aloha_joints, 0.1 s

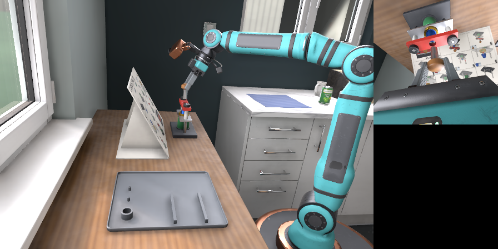R joints 41 -5 98 20 66 -44, 579 -358 218, 47 0 -88, 2 100 1, 39. Camera 784 800 473, -17 -92 -35, -98 16 8
[0.713, -0.087, 1.702, 0.342, 1.160, -0.774, 0.35]

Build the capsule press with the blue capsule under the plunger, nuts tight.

[0.718, -0.086, 1.721, 0.343, 1.141, -0.785, 0.26]
